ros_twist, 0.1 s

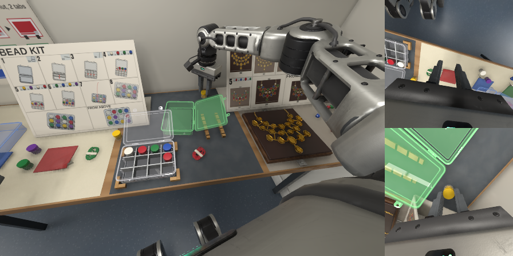R 585 -291 69, 1 0 -100, 88 47 1, 27. L 350 283 172, 0 0 -100, 20 98 0, 31. Base. Head -23 49. Camera 112 -31 429, 61 -26 -75, -39 -92 0

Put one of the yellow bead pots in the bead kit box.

right_twist: {linear: {x: -0.044, y: 0.086, z: 0.172}, angular: {x: 0.03, y: -0.07, z: -0.62}}
right_gripper: {position: 0.022}
left_twist: {linear: {x: 0.000, y: 0.000, z: 0.000}, angular: {x: 0.00, y: 0.00, z: 0.00}}
left_gripper: {position: 0.031}
cmd_vel: {linear: {x: 0.000, y: 0.000}, angular: {z: 0.00}}
head: {pan: 0.00, tilt: 0.00}
